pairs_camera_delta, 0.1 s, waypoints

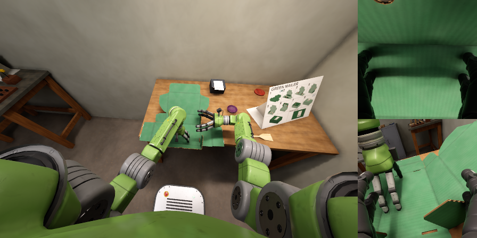R 129 9 779, -97 0 25, 18 -67 72, 126, tips 18 -72 147, 18 72 146, -18 80 143, -18 -72 147. L -9 132 815, 0 61 79, -100 -6 4, 126, tips 18 74 147, 18 -74 146, -18 -75 146, -18 76 146. Base. Camera 762, 0 -57 -82

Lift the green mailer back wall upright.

R: position x=+2 y=+25 z=-19 rotation rx=-0.5 ry=-1.5 rz=+0.6 thumb thumb_x=+0 thumb_y=+0 thumb_z=+0 index index_x=+0 index_y=+0 index_z=+0 middle middle_x=+0 middle_y=-14 middle_z=+6 ring ring_x=+0 ring_y=+0 ring_z=+0 | L: position x=-2 y=+11 z=+12 rotation rx=-1.3 ry=+0.1 rz=+0.2 grip=-1 thumb thumb_x=+0 thumb_y=+0 thumb_z=+0 index index_x=+0 index_y=+0 index_z=+1 middle middle_x=+0 middle_y=+17 middle_z=+6 ring ring_x=+0 ring_y=-25 ring_z=+7 | base forward=+0 left=+0 turn_left=+0.0
